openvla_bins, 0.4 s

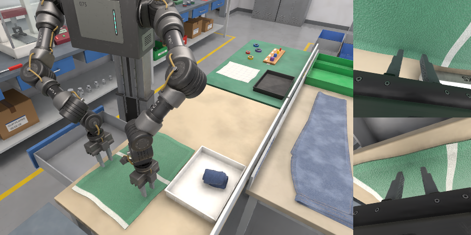R -308 191 1049, 16 86 48, 59 -48 65, 36. L -112 283 940, 5 83 56, 59 -48 65, 36. Base. Camera 1692, 3 -79 -61

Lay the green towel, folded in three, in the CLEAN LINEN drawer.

127 142 137 128 128 128 83 127 142 138 128 128 128 83 128 128 128
